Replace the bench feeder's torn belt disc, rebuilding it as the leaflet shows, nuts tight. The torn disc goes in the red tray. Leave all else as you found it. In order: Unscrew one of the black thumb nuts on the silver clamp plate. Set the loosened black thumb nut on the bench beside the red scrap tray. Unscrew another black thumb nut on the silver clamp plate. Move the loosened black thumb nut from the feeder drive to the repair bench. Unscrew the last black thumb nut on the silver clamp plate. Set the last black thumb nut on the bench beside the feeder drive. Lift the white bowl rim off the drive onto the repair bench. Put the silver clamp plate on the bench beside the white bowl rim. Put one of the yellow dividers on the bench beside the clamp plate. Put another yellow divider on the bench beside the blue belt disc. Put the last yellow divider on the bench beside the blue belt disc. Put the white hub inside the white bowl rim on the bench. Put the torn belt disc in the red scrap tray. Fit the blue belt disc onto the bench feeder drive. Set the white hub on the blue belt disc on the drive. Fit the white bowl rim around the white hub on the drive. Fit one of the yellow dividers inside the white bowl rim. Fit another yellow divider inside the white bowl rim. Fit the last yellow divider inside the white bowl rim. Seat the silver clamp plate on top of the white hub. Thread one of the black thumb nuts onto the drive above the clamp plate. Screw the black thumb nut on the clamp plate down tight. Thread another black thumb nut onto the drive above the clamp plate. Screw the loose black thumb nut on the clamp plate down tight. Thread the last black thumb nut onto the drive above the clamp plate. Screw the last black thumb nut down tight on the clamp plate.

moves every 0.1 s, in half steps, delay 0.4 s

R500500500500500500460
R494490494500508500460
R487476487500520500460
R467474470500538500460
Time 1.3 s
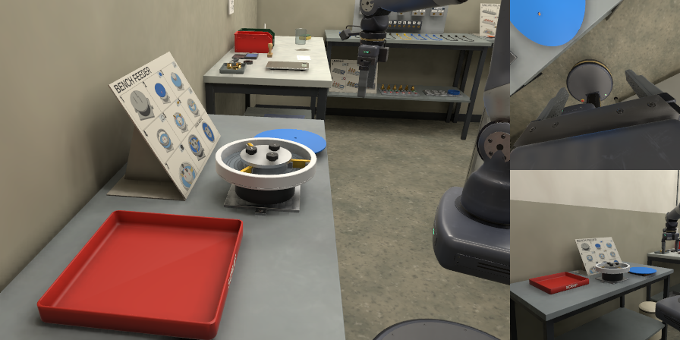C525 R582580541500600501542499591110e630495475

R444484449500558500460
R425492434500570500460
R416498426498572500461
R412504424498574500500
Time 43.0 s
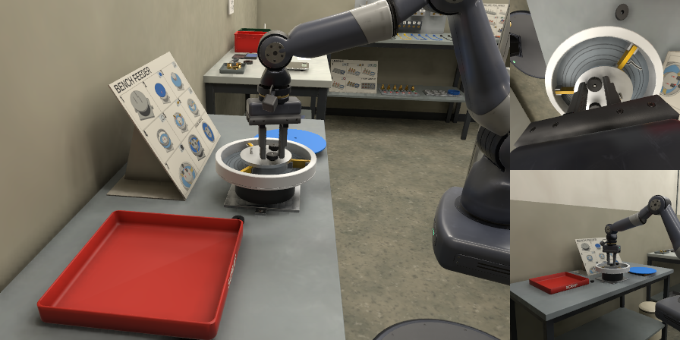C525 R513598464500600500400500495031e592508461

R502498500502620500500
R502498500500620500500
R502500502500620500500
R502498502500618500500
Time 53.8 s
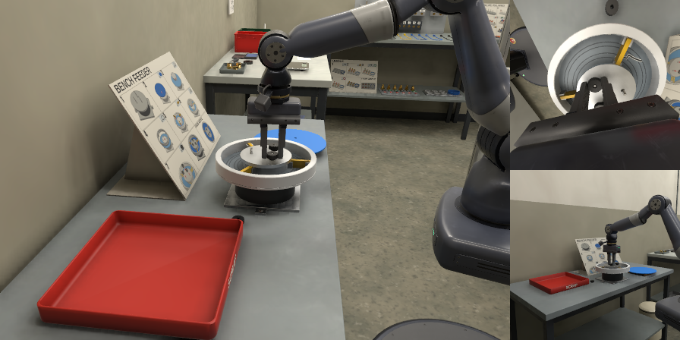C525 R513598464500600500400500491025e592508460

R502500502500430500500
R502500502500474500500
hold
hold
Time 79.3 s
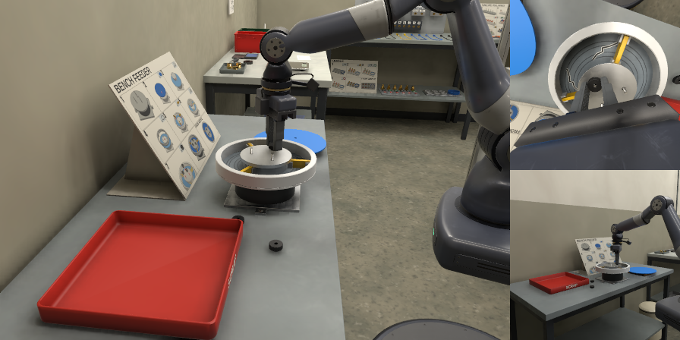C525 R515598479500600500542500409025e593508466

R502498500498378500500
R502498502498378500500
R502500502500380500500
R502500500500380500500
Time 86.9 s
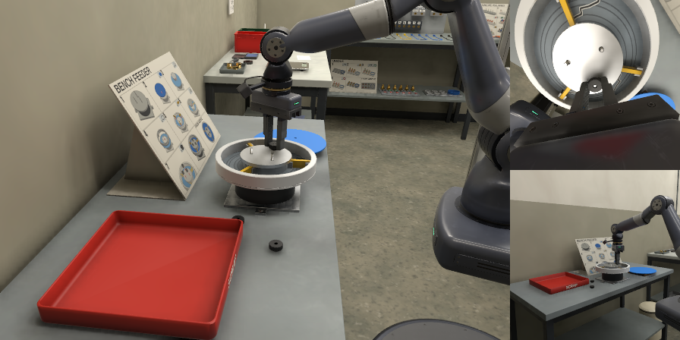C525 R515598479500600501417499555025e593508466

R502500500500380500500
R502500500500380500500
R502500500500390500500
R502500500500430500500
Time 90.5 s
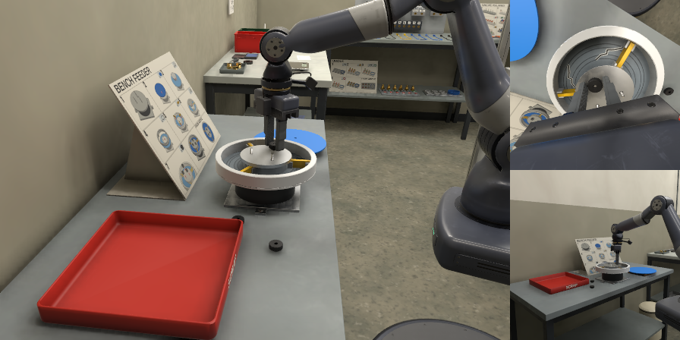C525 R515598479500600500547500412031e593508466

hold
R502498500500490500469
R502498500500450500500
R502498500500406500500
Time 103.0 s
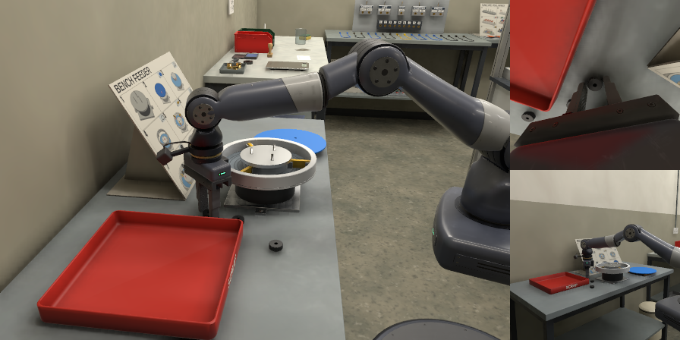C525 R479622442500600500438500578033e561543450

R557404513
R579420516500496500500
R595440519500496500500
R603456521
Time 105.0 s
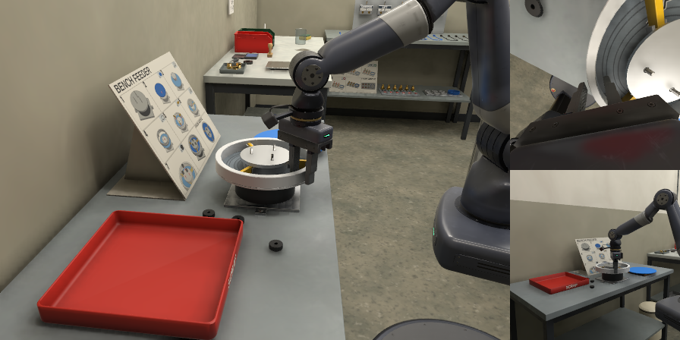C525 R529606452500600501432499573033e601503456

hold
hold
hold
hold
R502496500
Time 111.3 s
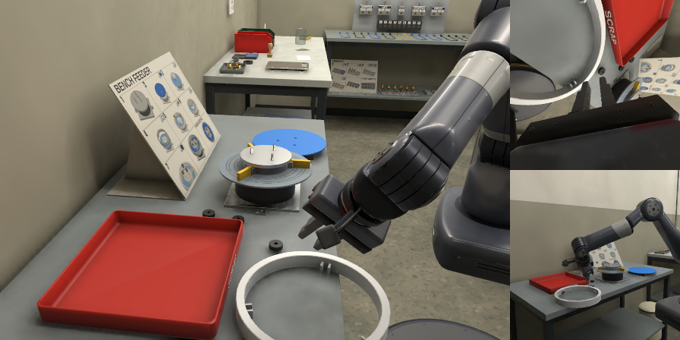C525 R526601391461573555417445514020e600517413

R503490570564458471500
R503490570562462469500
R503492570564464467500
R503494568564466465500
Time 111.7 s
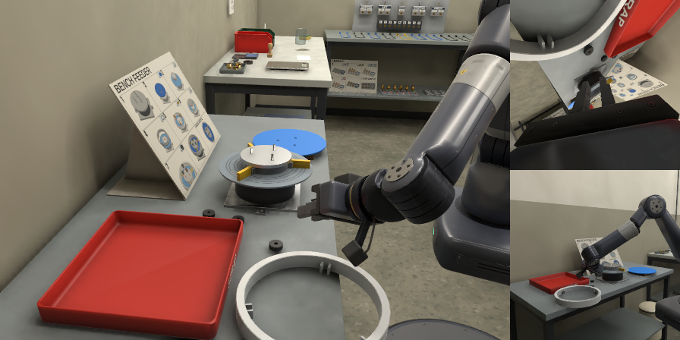C525 R526599407449554567414466462020e602514416

R503494566564468463500
R503494566564470463500
R503496568564472461500
R505498568562474461500
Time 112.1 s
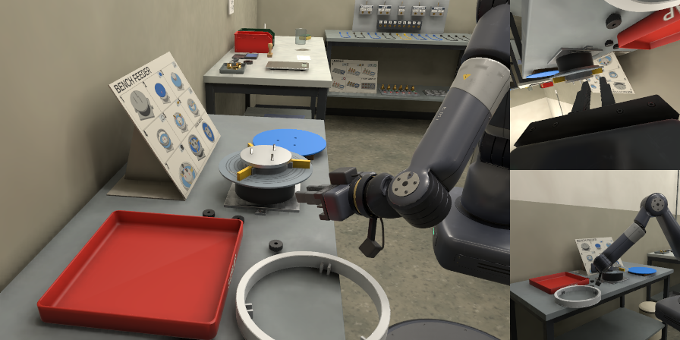C525 R526598422438534571428512432020e602512419

R505500570564476459500
R503502570564478459500
R502504572564478457500
R503506566558482461500
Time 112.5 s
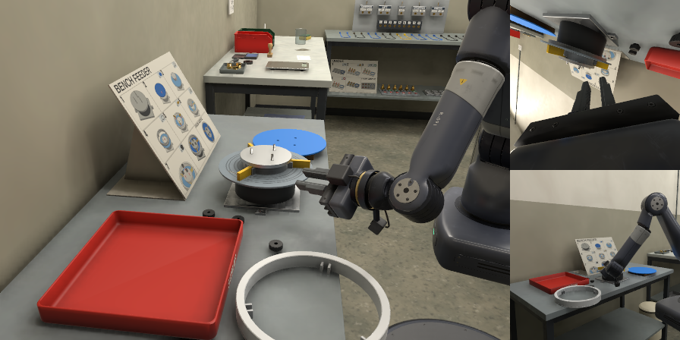C525 R527597434430521569451557434020e601511423

R499510556548486466500
R498512536531492478500
R501506518
R502500504502500498500
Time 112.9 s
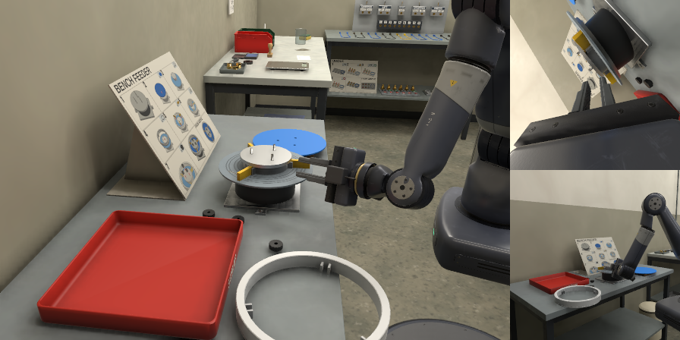C525 R527598451423512562490595470020e597510430

hold
hold
R492500504500500500496
R484502507
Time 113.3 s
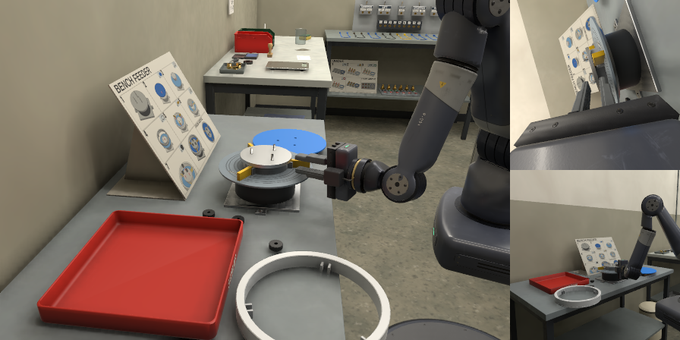C525 R527600459420510559509599494020e593511434

R479504511
R481504515
R483502515
R485500513
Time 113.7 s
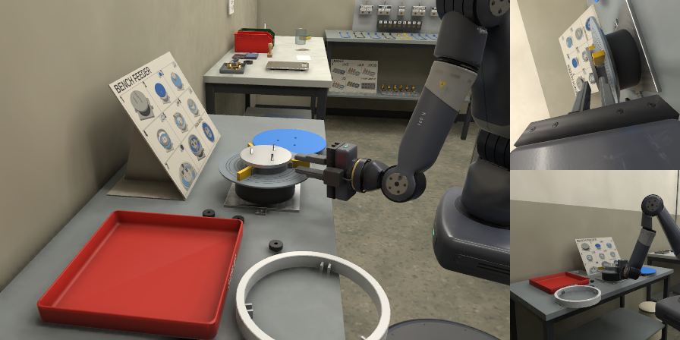C525 R526600459420511559509599494016e593511434

R492492508
R500486504
R504482500
R502482502
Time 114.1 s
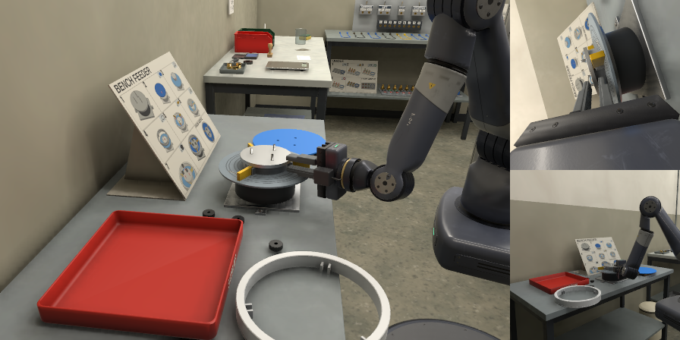C525 R522601462420511560509599494016e591512436

R498486506
R492494508
R490500509
R490500509
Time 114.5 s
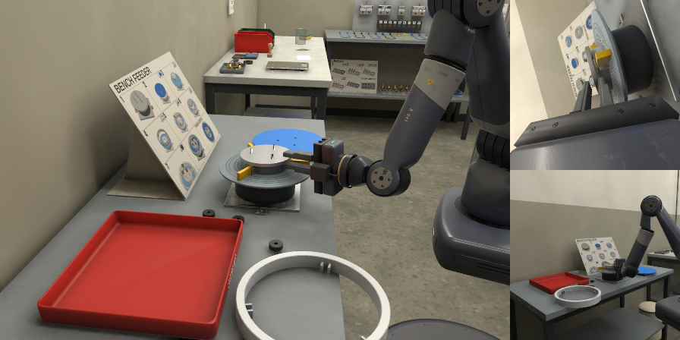C525 R521599463420511559509599494016e592511438

R494498508
hold
hold
hold
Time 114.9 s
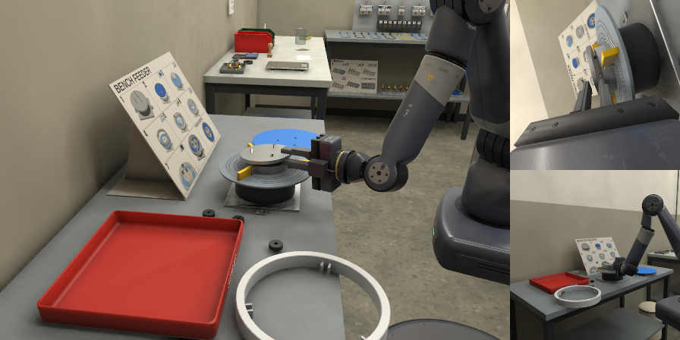C525 R519597464420511559509599494016e592510439

R500498502498500500484
hold
R502498502
hold
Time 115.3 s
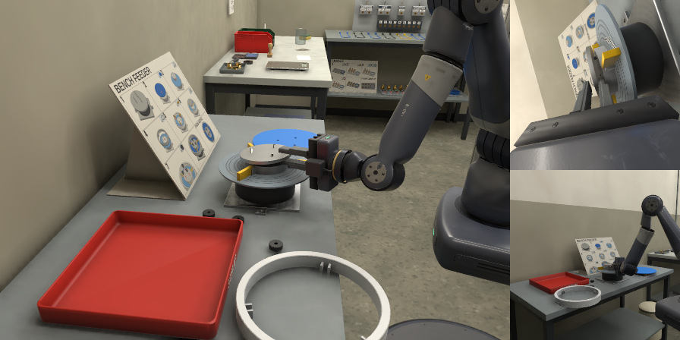C525 R518597464420511559509599494016e592511439

hold
hold
R502496500502500502500
R502494500504498504500
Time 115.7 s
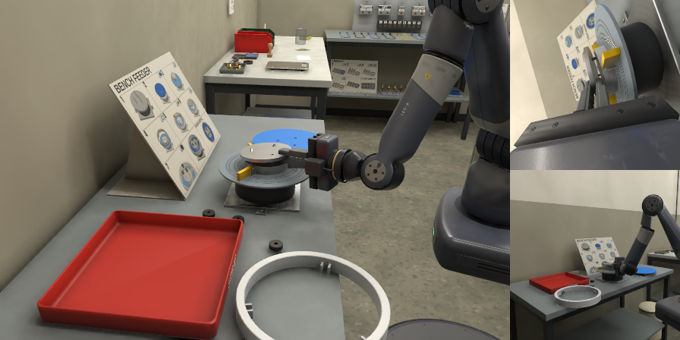C525 R518597464420512559510599493008e592510440

R502492500504498506500
R502488502506500508500
R502486502506500508500
R502486500506500508500
R504484500506500508500
R502482502
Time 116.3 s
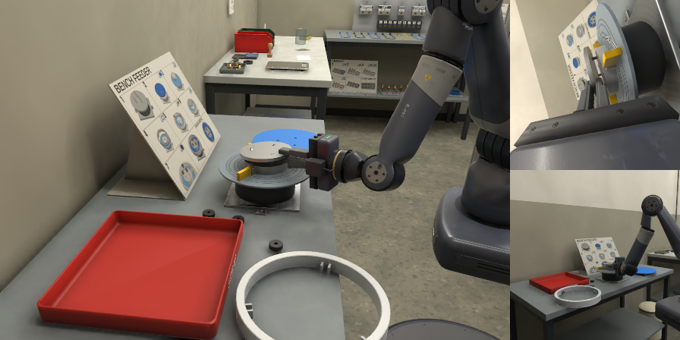C525 R518597464420509559508600495008e592511440

R506482494502500504500
R515482481502500504500
R528486457502498502500
R541494434502496502500
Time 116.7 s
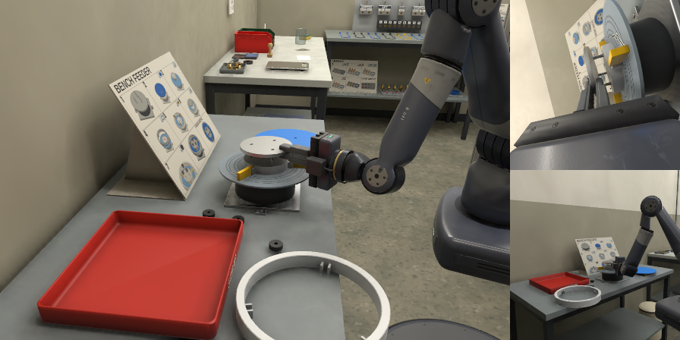C525 R518594464419504559503600498008e591511439

R552502414500494502500
R559508407500494502500
R559514407502494502500
R557522405502494500500
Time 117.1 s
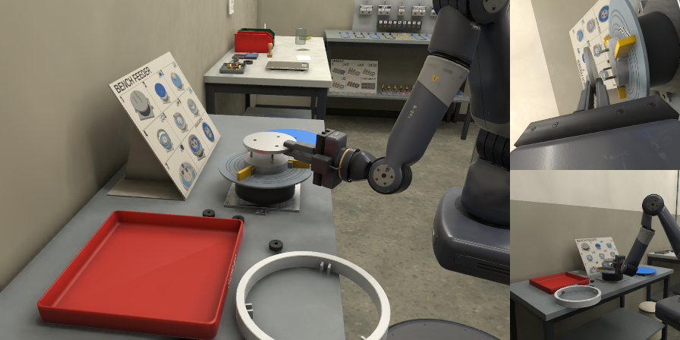C525 R521591459419501559501600500008e594510436

R555530409500494500500
R553542411500494502500
R546558422500496502500
R539576436500496502500
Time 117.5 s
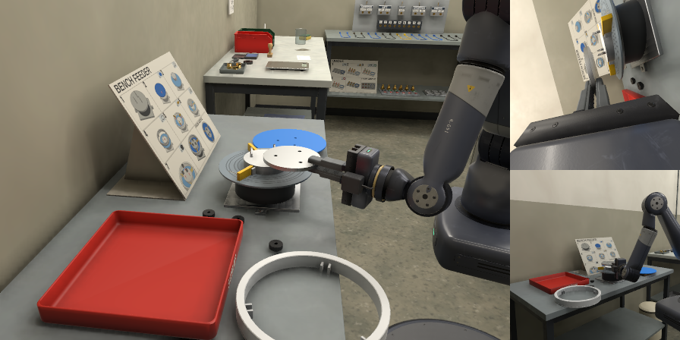C525 R533593439417500555500600500008e601511423

R526584455
R513580477500498500500
R504566494
R500546502
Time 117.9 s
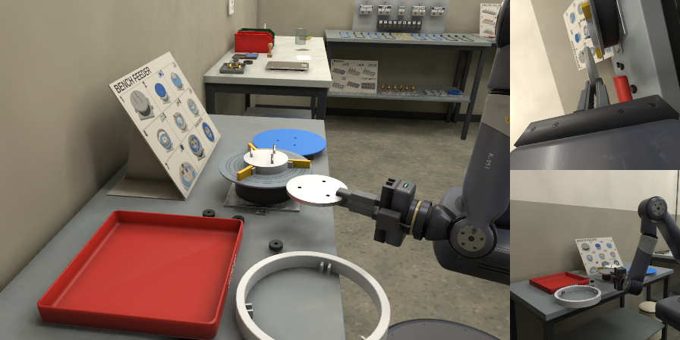C525 R544602420415500552500600500008e606519406

R500530502
R500520500
R500512500
hold
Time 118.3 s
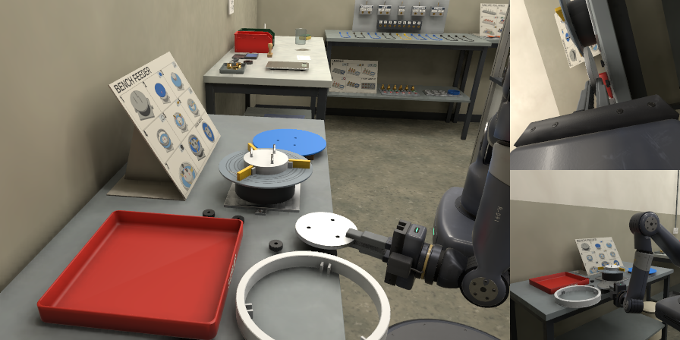C525 R547619414414500551500600500008e603534393

hold
R502502502500500500514
R502502502500500500512
hold
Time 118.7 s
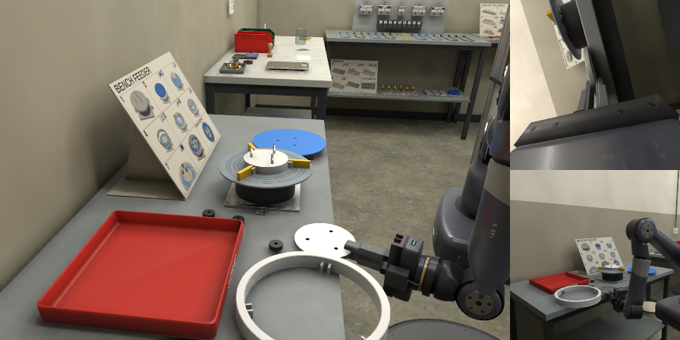C525 R547624414414500551500600500008e602539390

R500498502
R502498502
R506496498
R514494495
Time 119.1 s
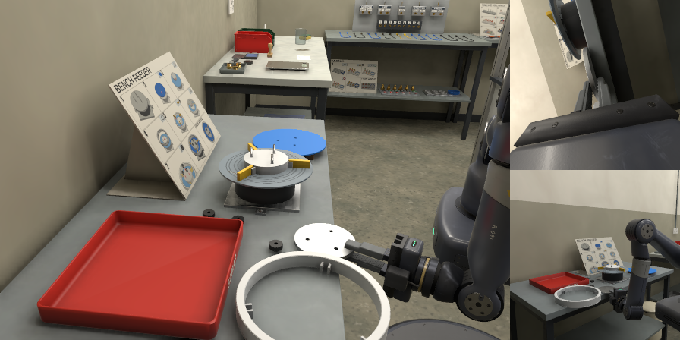C525 R547624414414500551500600500014e602540390

R523494489
R527494485
R523486487
R518474491
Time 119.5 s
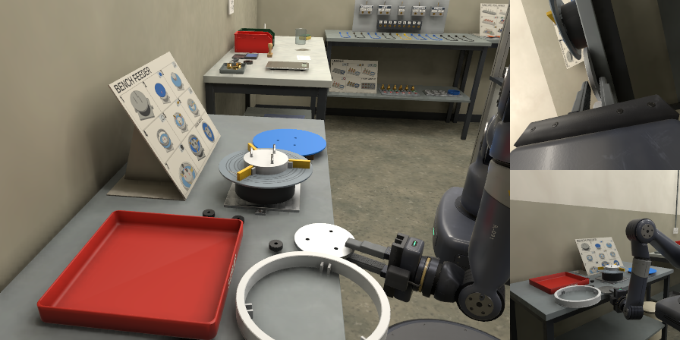C525 R548624413414500551500600500020e602539390

R518460493
R520452493496502500500
R514446499482508503500
R506442506468518508500
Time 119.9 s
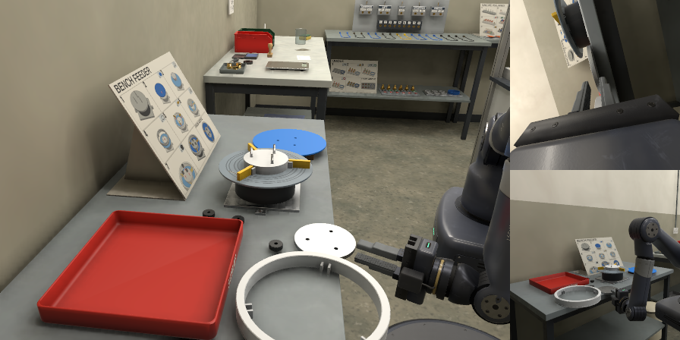C525 R553622410414500551500600500020e607538388

R493442520451530514500
R483448529443540517500
R474454537441546517500
R470460539441550517500
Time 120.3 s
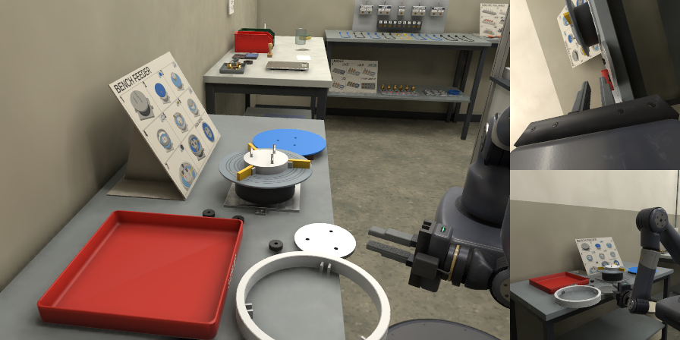C525 R556613409415502553499600495020e613528393

R466466540443552519500
R464470540445552519500
R460474542447552519500
R458478542447554521500
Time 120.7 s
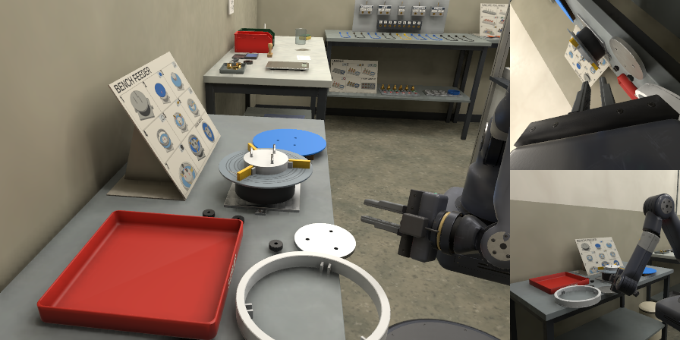C525 R553601414431518571481589459020e613515407

R454482542449556521500
R452484542451556522500
R450486544451556522500
R448488543453558522500
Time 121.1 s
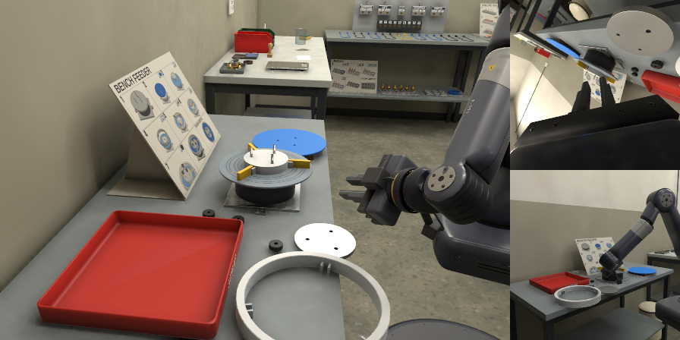C525 R546595422454539580453566441020e609508420

R444490543455558522500
R440494543455558524500
R436496545455558524500
R434498547457560522500
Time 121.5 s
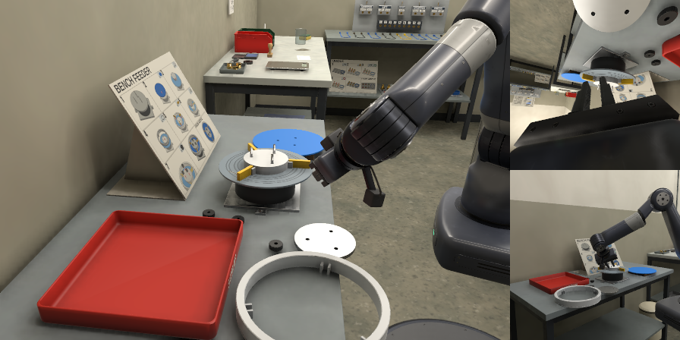C525 R534591432482567572417529452020e604506431

R429502549457560520500
R426508548455560520500
R426518546455562518500
R434526543457558514500
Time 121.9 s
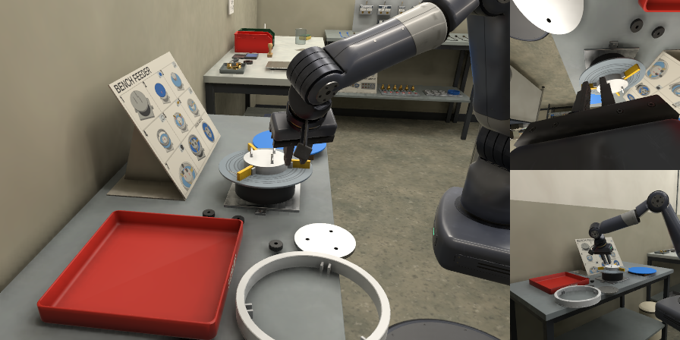C525 R521590442496586550401503488020e597507441

R454538530466546506500
R475546515474534501500
R492544504486518499500
R500538502
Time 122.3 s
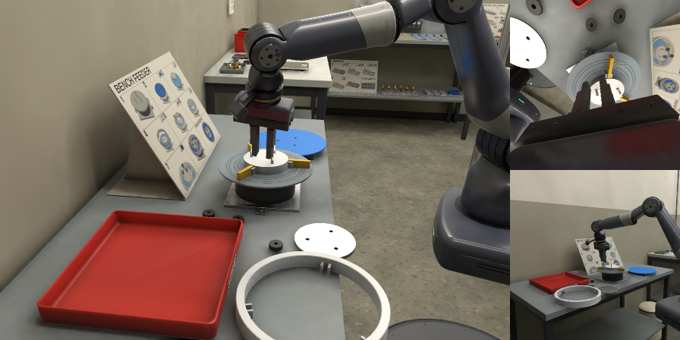C525 R505592452500598520407492535020e587512451

R504526500
R502516500
R502506500
hold
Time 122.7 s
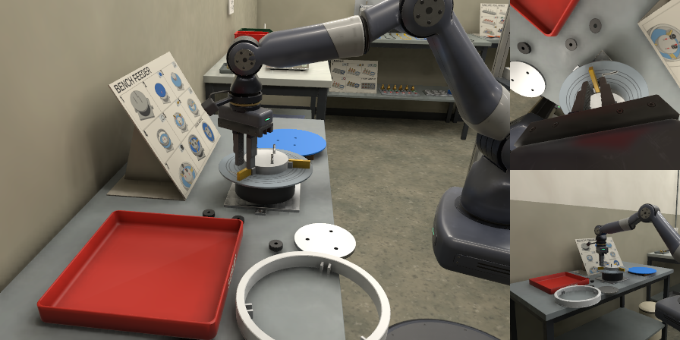C525 R498600456500600501419500559020e580518457

hold
R504498502500500500480
hold
hold
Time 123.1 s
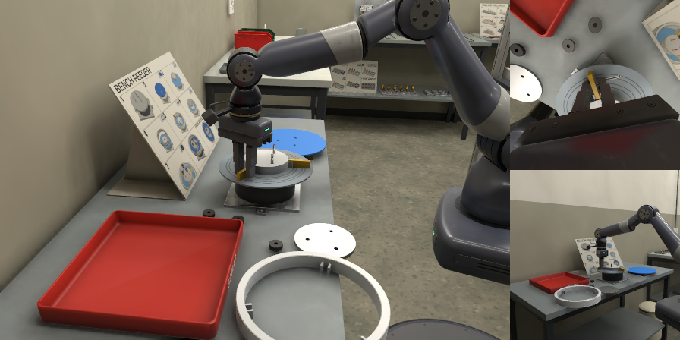C525 R498606456500600500420500560020e579519457

R502498500
hold
R502494500
R502486502
